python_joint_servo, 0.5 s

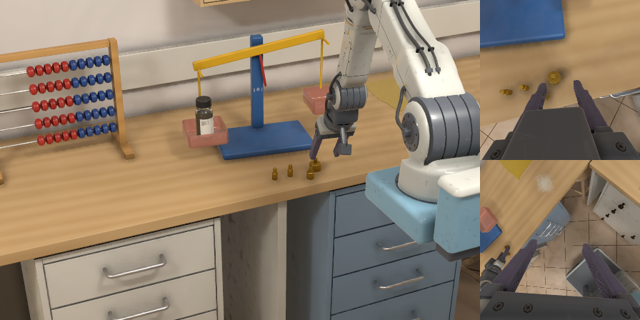R joints 10 -16 135 0 39 -136, 582 -240 363, 36 -7 -93, -77 -59 -26, 80. L joints -9 56 106 0 -15 -1, 823 97 58, 54 -9 -84, -16 -99 0, 47. Torso joints 775. Camera -648 896 916, 82 -33 -46, -38 -93 -2
right.servo_j([0.180, -0.271, 2.355, 0.000, 0.678, -2.366])
right.gripper.move(0.080)
left.servo_j([-0.161, 0.983, 1.842, 0.006, -0.262, -0.011])
left.gripper.move(0.047)
torso.move(0.775)

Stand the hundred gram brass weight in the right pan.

left.servo_j([-0.139, 1.117, 1.680, 0.017, -0.233, -0.019])
